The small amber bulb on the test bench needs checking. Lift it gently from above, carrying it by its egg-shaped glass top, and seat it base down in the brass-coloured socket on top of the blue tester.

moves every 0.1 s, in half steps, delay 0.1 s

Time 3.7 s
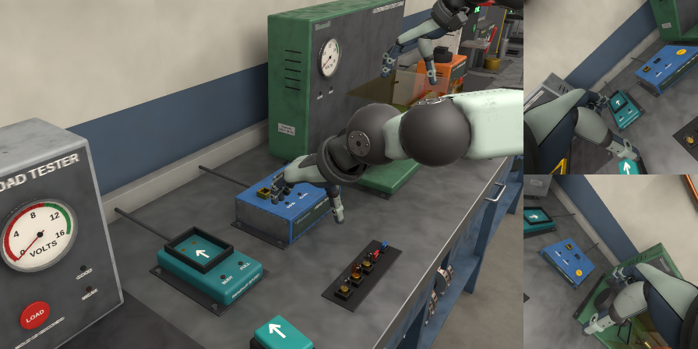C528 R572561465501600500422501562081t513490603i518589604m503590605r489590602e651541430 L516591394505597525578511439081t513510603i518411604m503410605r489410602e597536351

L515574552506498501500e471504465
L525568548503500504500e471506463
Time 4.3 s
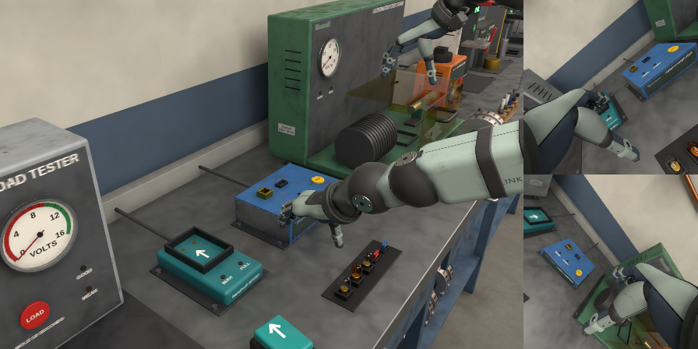C528 R572561465501600500422501562081t513490603i518589604m503590605r489590602e651541429 L522612409502596528577516439081t513510603i518411604m503410605r489410602e588538338

L537510514489506518500e478510465
L534502508489506518500e481512471
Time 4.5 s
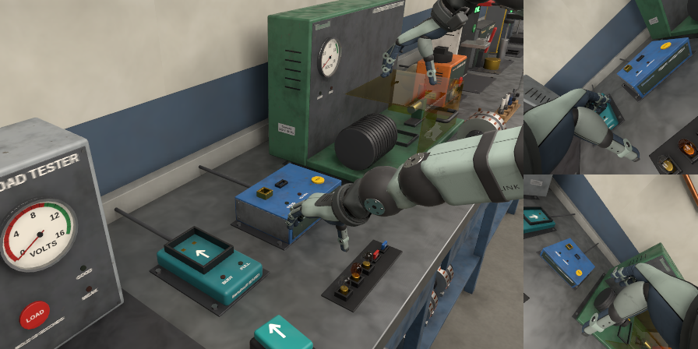C528 R572561465501600500422501562081t513490603i518589604m503590605r489590602e651541430 L526614411496597524575519437081t513510603i518411604m503410605r489410602e586539334

L529496505491506516500e484512477
L523494502492504514500e486510480
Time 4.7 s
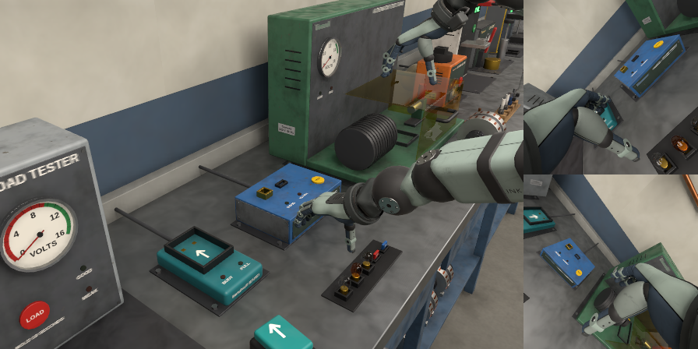C528 R572561465501600500422501562081t513490603i518589604m503590605r489590602e651541430 L529614412490597521573521435081t513510603i518411604m503410605r489410602e584540331

L518494499494504511500e489508486
L512494500496504509500e492504491
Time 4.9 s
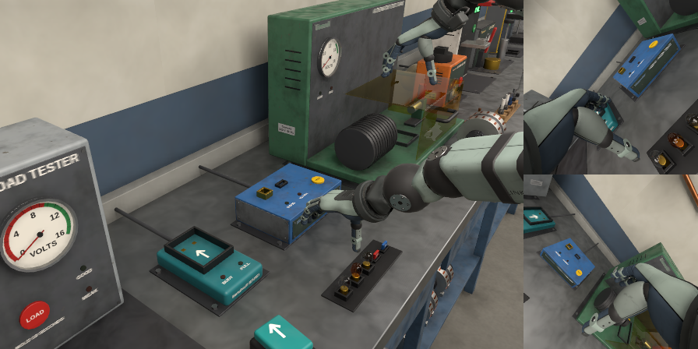C528 R572561465501600500422501562081t513490603i518589604m503590605r489590602e651541429 L531614412486597518571523433081t513510603i518411604m503410605r489410602e583541329

L508494501e495502497
L506496499498500502500e496502501
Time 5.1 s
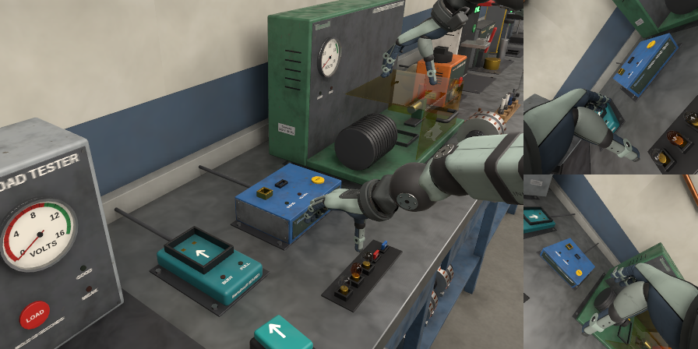C528 R572561465501600500422501562081t513490603i518589604m503590605r489590602e651541430 L531613412483597517569524432081t513510603i518411604m503410605r489410602e583541328

L504498499e498502502
hold
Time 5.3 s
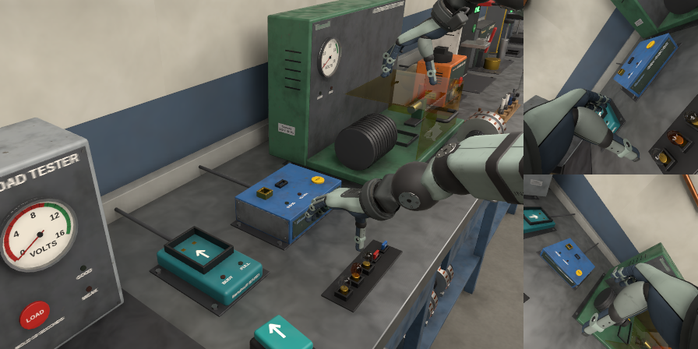C528 R572561465501600500422501562081t513490603i518589604m503590605r489590602e651541430 L532613411483597517569524432081t513510603i518411604m503410605r489410602e583542328

hold
hold
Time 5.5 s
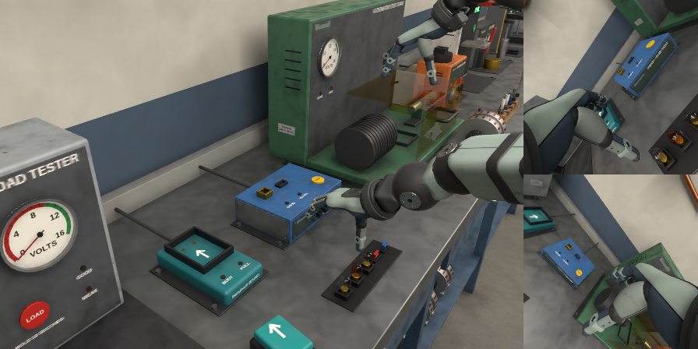C528 R572561465501600500422501562081t513490603i518589604m503590605r489590602e651541429 L532613412483597517569524432081t513510603i518411604m503410605r489410602e583542328

hold
L504498501
L506496501
hold
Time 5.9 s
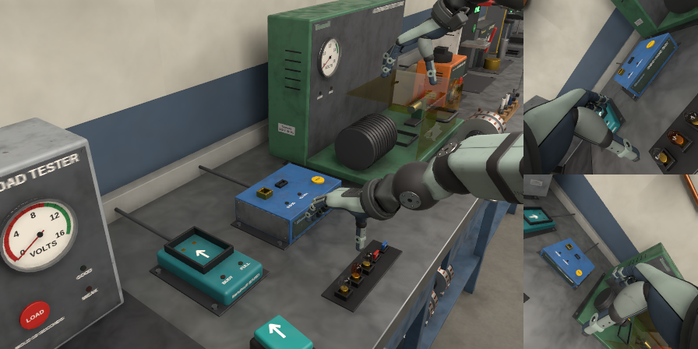C528 R572561465501600500422501562081t513490603i518589604m503590605r489590602e651541429 L532613412483597517569524432081t513510603i518411604m503411605r489410602e583541328

L504498499
hold
Lt500499500i500501500m500501500r500501500
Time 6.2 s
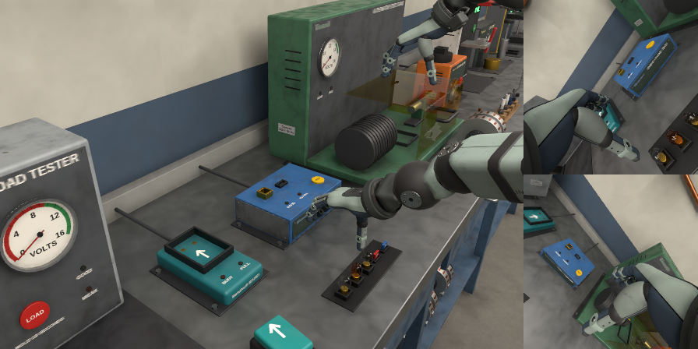C528 R572561465501600500422501562081t513490603i518589604m503590605r489590602e651541429 L532613412483597517569524432081t513510603i518411604m503411605r489410602e583541328

L510504500t500496501i500504501m500504500r500504500
L520510500500498500500t500493501i500507501m500508500r500508500
L533518500500494500500t500491501i500509501m500510500r500510500
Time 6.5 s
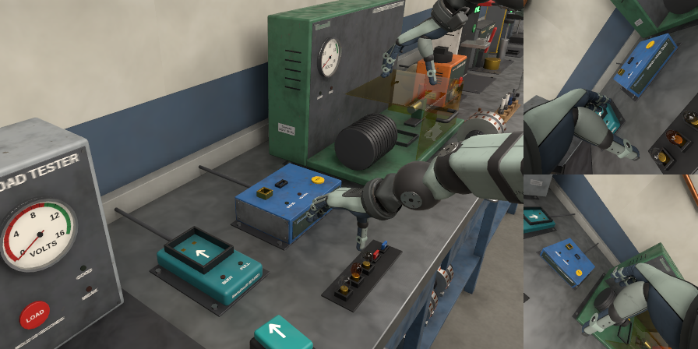C528 R572561465501600500422501562081t513490603i518589604m503590605r489590602e651541429 L533614412483597517569524432081t513508604i518414605m503413605r490413602e584541329

L539524501500492502500t500490500i500510500m500510500r500510500
L541532503500492502500t500489500i500510500m500510500r500510500
